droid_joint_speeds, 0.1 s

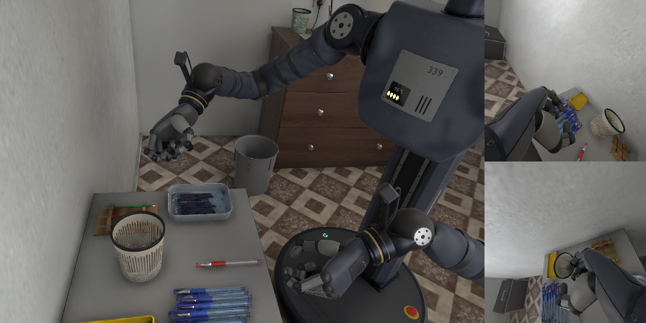R joints 17 44 -13 113 55 -56 97, 576 -207 847, 32 88 -34, 76 -46 -46, 11, tips 17 28 106, 17 66 107, 6 43 74, -10 40 66, -21 39 60. L joints 1 28 -29 126 -3 -49 110, 501 79 782, 47 -78 -41, -83 -55 11, 11, tips 17 -28 106, 17 -66 107, 6 -43 74, -10 -41 66, -22 -40 60. Torso joints 562. Camera 827 317 1263, -52 -63 -58, -81 58 10

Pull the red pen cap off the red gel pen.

[0.36, -0.43, -0.54, -0.16, -1.01, 0.30, -0.43, 0.88, 0.000, 0.000, 0.000, 0.000, 0.000, 0.000, 0.000, 0.000, 0.000, 0.000, 0.000, 0.000, 0.000, 0.000, 0.000, 0.38, -0.03, -0.12, -0.11, 0.43, -0.45, -0.13, 0.88, 0.000, 0.000, 0.000, 0.000, 0.000, 0.000, 0.000, 0.000, 0.000, 0.000, 0.000, 0.000, 0.000, 0.000, 0.000, 0.000]
